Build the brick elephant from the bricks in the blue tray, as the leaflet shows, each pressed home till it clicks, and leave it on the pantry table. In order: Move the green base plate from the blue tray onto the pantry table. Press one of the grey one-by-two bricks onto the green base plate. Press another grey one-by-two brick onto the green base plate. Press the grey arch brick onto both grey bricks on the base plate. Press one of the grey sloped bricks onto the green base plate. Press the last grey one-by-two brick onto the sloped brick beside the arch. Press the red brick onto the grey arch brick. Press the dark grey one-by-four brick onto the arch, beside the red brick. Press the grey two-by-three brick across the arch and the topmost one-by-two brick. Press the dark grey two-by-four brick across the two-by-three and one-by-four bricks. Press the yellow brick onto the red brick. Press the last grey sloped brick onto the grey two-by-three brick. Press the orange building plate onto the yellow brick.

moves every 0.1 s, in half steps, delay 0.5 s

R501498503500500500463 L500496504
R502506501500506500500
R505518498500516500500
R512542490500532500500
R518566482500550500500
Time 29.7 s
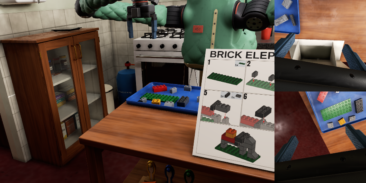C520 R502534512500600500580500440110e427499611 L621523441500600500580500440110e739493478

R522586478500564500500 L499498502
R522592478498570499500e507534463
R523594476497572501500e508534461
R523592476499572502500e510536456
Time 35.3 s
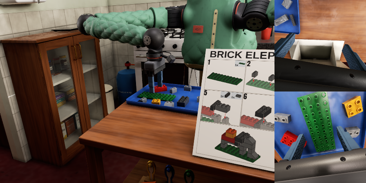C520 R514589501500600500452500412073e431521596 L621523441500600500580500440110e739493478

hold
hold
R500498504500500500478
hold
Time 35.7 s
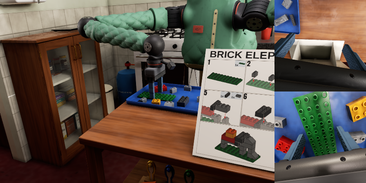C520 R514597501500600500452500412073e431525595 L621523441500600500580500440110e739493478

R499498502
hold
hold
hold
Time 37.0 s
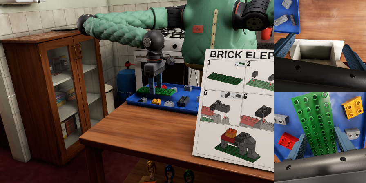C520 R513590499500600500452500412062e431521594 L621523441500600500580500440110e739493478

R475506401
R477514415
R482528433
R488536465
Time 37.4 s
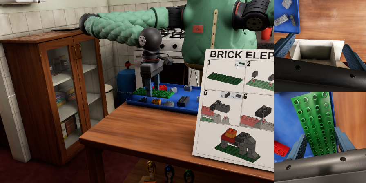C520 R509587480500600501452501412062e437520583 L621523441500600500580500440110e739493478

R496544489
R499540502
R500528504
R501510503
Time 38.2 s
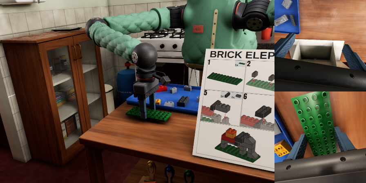C520 R503597455500600500451500413062e447526568 L621523441500600500580500440110e739493478

R499498502500500500509
hold
hold
hold
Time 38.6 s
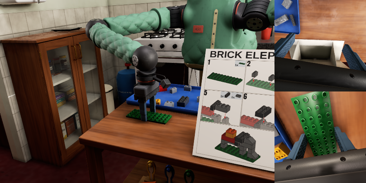C520 R503599455500600500451500413062e447527568 L621523441500600500580500440110e739493478

hold
R501484503
R501472503
R499456502
R502450505500500500460
R522452513500496500460
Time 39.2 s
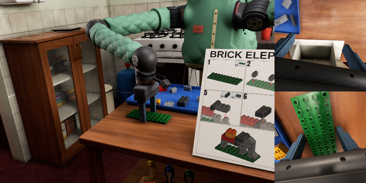C520 R503599455500600500451500413071e447527568 L621523441500600500580500440110e739493478

R548464526500492500460
R573474534500488500460
R585482540500486500481e513494482
R592492543500484500500e519494476
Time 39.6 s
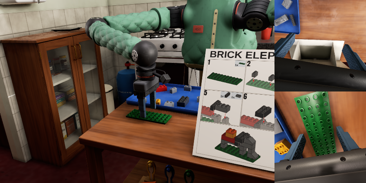C520 R503593455500600500451500413071e447525568 L621523441500600500580500440110e739493478

R595496547500484500500 Le491494496
R591500545500484500500
R591494542500484500500
R591500545501484498500
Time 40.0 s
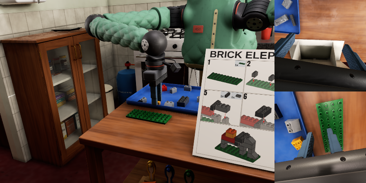C520 R514587460500600500457500410031e447521568 L621523441500600500580500440110e739493478

R591500545501486498500
R588506543500486500500
R579510539500486500500
R561512530501490498500
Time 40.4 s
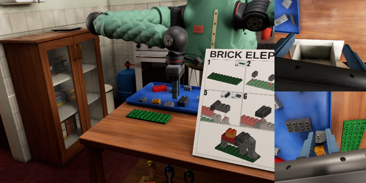C520 R531586468499600500466499406025e450518564 L621523441500600500580500440110e739492478

R539510519501494498500
R517504511
R504498504500498500500
hold
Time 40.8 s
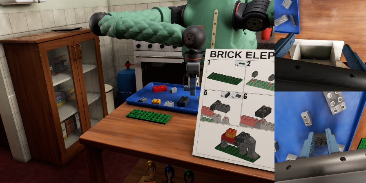C520 R549587477499600500476499403025e454519559 L621523441500600500580500440110e739493478

hold
R498510504
R500522504
R500528504
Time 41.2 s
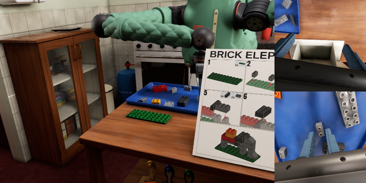C520 R558590481500600500481500402025e457521556 L621523441500600500580500440110e739492478

R499524502
R499518502
R501510503
hold
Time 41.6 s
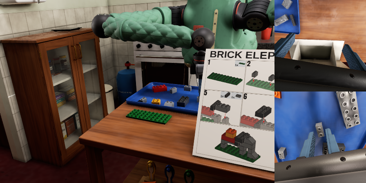C520 R558591481500600500482500402025e457521555 L621523441500600500580500440110e739492478

hold
R499496502500500500482
hold
hold
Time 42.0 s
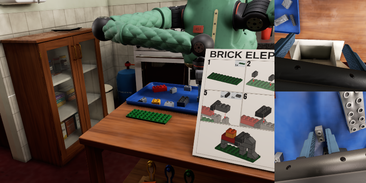C520 R558596481500600500482500402025e457524555 L621523441500600500580500440110e739492478

hold
hold
hold
R501470503
R496444503500498500500
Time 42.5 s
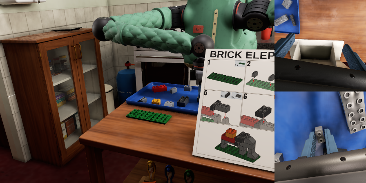C520 R558596481500600500482500402015e458525555 L621523441500600500580500440110e739492478

R478442496498486499500
R455460487500472500500
R433478478500460500500
R424488474500454500500
R416498472500452500500
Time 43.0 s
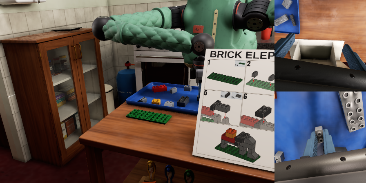C520 R558595481500600500482500402014e458524555 L621523441500600500580500440110e739492478

R416502472500450500500
R412504470499450502500
R414504471497450501500
R414506471498450499500
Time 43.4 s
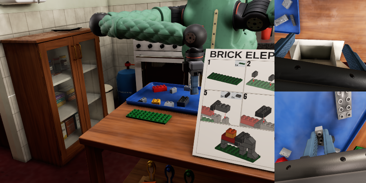C520 R548586477500600500504500400014e454519559 L621523441500600500580500440110e739492478

R416506472500452500500e493506510
R412506470499450502500
R414506471499450502500
R418510473500452500500
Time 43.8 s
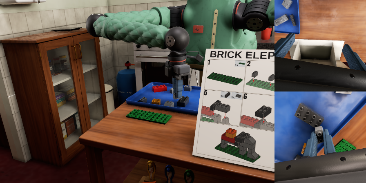C520 R533587471500600500534500406014e449520565 L621523441500600500580500440110e739493478

R427514477500456500500
R442514482499466502500
R463508489499476502500
R482502496
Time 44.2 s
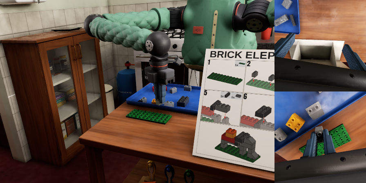C520 R513589463500600500568500426014e446521569 L621523441500600500580500440110e739493478

R496498500498496499500
hold
hold
R499504502
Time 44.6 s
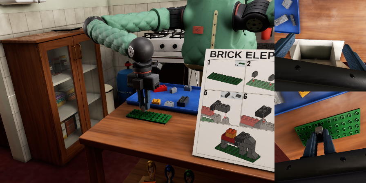C520 R499592458500600500585500448014e444523572 L621523441500600500580500440110e739493478

R499510502
R499510502
R500506504
R500504504
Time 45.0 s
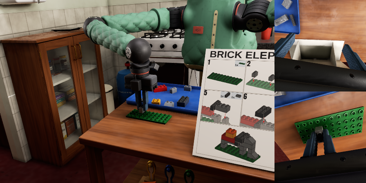C520 R498593458500600500587500451014e444524572 L621523441500600500580500440110e739493478

R501504503
R499508502
R499512502
R499512502
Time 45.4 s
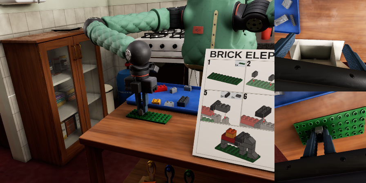C520 R498595457500600500587500451014e444525572 L621523441500600500580500440110e739493478

hold
hold
R499504502
R499498502500500500510
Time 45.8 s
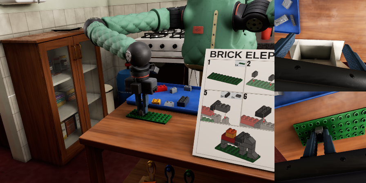C520 R498595458500600500587500451014e444525572 L621523441500600500580500440110e739493478

R499498502500500500509
hold
hold
hold
hold
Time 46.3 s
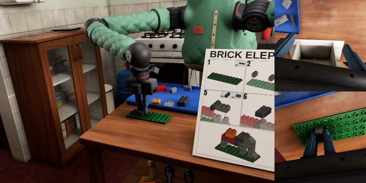C520 R498596458500600500587500451014e444526572 L621523441500600500580500440110e739493478

R501496503
hold
hold
hold
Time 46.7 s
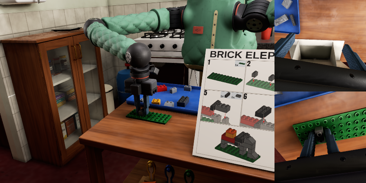C520 R498596457500600500587500451023e444526572 L621523441500600500580500440110e739493478

hold
R499474502
R504452506500500500517
R521446526
R541458547
R559474567500502500500
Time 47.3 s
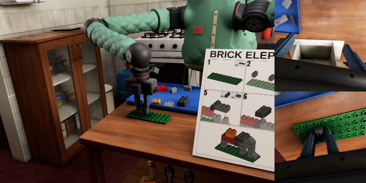C520 R498596458500600500587500451023e444526572 L621523441500600500580500440110e739493478

R569486577
R576494582500502500500e491500513
R577498583500502500500e496498509 Le492496494
R577500583501502498500e497498505
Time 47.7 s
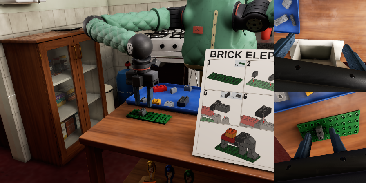C520 R501588461500600500587500451040e443522573 L621523441500600500580500440110e739493478

R578504585501502498500e498508504
R576496582 L499492502
R577498587501502498500
R576500586503504499500
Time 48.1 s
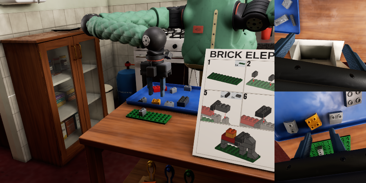C520 R515585476500600499587500450040e440520578 L621523441500600500580500440110e739493478

R576500582
R576504580500502500500e512504479
R570510575e512506479
R551512559
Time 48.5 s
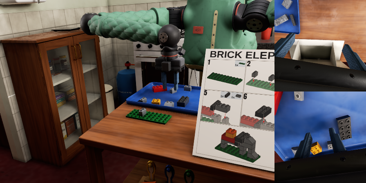C520 R528586491500600499586500449040e439519580 L621523441500600500580500440110e739493478

R535514542
R515504519
hold
R499498502
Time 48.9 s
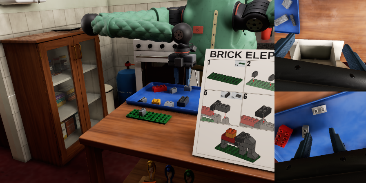C520 R545587510500600499585500447040e440520578 L621523441500600500580500440110e739493478

hold
hold
R500496504500502500500
R500504504
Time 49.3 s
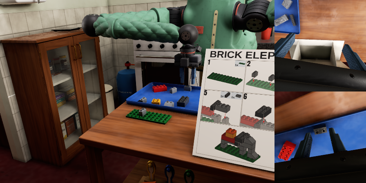C520 R552590517500600500585500447040e441521576 L621523441500600500580500440110e739493478

R499516502
R499526502
R499526502
R501522503
R501514503
R501506503
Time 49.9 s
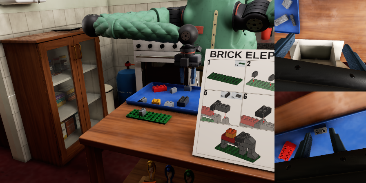C520 R552590517500600500584500446040e441521576 L621523441500600500580500440110e739493478

hold
hold
R499496502500500500479
hold
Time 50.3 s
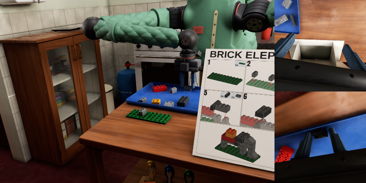C520 R551595517500600500584500446040e441525576 L621523441500600500580500440110e739493478

hold
R501498503
hold
hold
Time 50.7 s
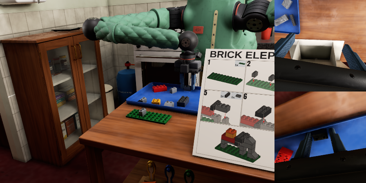C520 R552597517500600500584500446040e441526576 L621523441500600500580500440110e739493478

hold
R499470502
R498444499500502500500
R487440480500516500500
R477460462500530500500
R464474438500542500500e502486496
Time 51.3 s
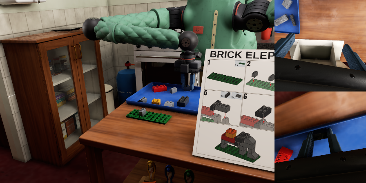C520 R552596517500600500584500446030e441526575 L621523441500600500580500440110e739493478

R458484428500548500500
R455490420498554499500
R455496420497552501500
R455498420499552502500
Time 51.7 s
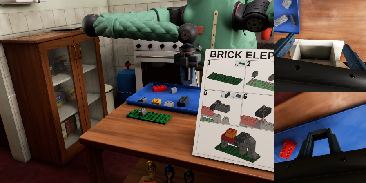C520 R550587514500600500580500440030e441521576 L621523441500600500580500440110e739493478

R455498420499550502500
R454498417497552501500e518502473
R453498419497552501500
R455496420498552499500
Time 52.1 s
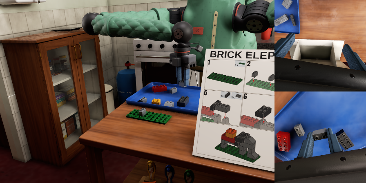C520 R542585498500600500555500416030e442519575 L621523441500600500580500440110e739494478

R455498420500552500500
R453498419499554502500
R455500420497552501500
R456504422497552501500
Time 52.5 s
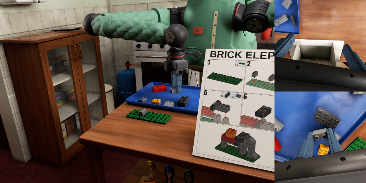C520 R533585481500600500521500402030e444519571 L621523441500600500580500440110e739494478

R459510429498548499500
R469512445500536500500
R479510465499524502500
R490504484499512502500
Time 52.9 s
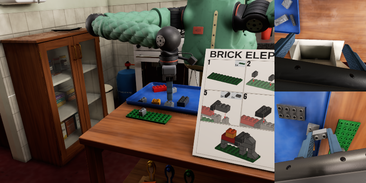C520 R525585466500600501488501401030e448520566 L621523441500600500580500440110e739494478

hold
hold
hold
R499512502 Le494488495
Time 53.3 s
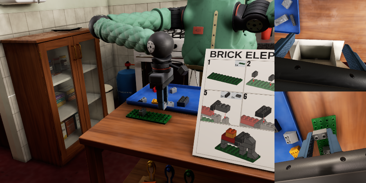C520 R516588449500600501455501411030e453522560 L621523441500600500580500440110e739494478

R499524502500502500500
R499526502
R499522502
R501512503
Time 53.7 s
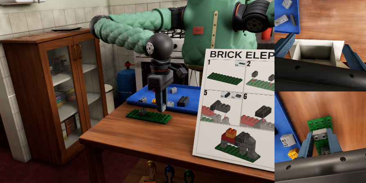C520 R516588448500600500452500413030e454522559 L621523441500600500580500440110e739494478

R500506504
R500504504
R499504502
R501508503
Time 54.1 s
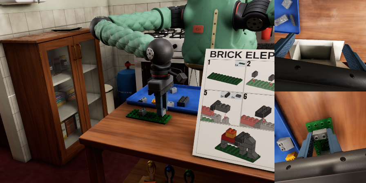C520 R515593448500600500451500413030e455524558 L621523441500600500580500440110e739493478

R501512503
hold
R499508502
hold
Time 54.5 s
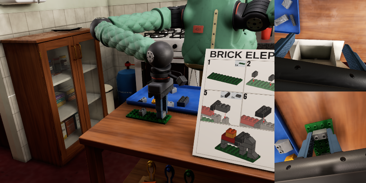C520 R515595448500600500451500413030e455525558 L621523441500600500580500440110e739493478

hold
R499502502
R499498502500500500510
R499498502500500500509
hold
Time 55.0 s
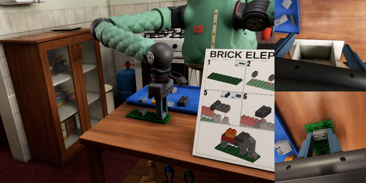C520 R516596448500600500451500413030e455526558 L621523441500600500580500440110e739493478

hold
hold
hold
hold
R501474503
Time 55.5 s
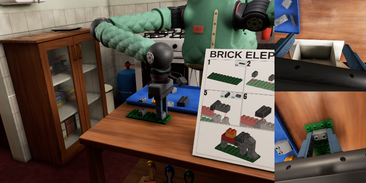C520 R515596448500600500451500413030e455526558 L621523441500600500580500440110e739493478

R504452504498498499500
R526446515498490499500
R550462529500482500500
R575474537500476500500
